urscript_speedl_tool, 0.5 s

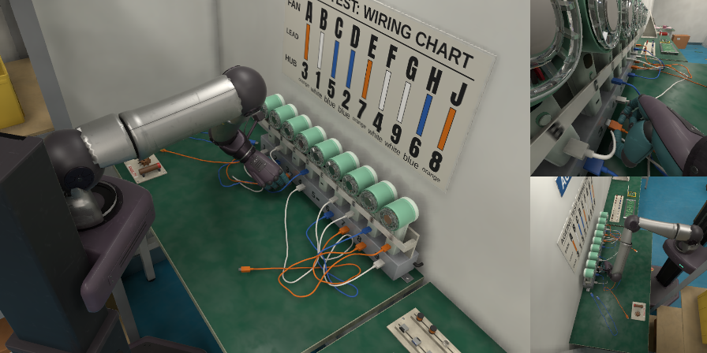R 69 888 1005, 51 80 31, 54 -3 -84, 4, tips 18 33 106, 18 60 108, 6 45 62, -10 43 55, -22 42 51. Base. Camera 901, 1 66 75, 100 -1 0

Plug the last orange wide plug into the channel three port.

speedl(in_tool([0.014, 0.001, -0.006, -0.04, 0.00, 0.14]), a=5)
rq_move(255)
set_thumb([0.001, 0.010, -0.004])
set_index([0.002, -0.008, -0.004])
set_middle([0.000, 0.000, 0.000])
set_ring([0.000, 0.000, 0.000])
set_little([0.000, 0.000, 0.000])
set_base([0.000, 0.000, 0.000])
